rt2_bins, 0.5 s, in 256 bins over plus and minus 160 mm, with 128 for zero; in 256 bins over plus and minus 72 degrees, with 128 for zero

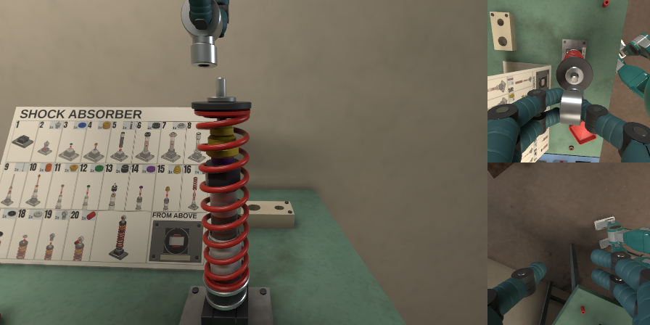R 323 -300 307, -1 0 -100, -97 26 0, 46, tips 0 -32 145, 12 31 146, -12 31 147. L 309 259 359, 2 3 -100, -71 -71 -4, 8, tips 0 13 144, 12 -12 146, -12 -12 146. Base. Head 46 17. Camera 173 67 290, 67 69 -29, 72 -70 0

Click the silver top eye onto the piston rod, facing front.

0 128 128 128 128 128 128 161 128 128 128 128 128 128 128 128 128 134 120 119 135 123 126 255 128 128 128 128 128 128 128 128 128 128 128 128 128 128
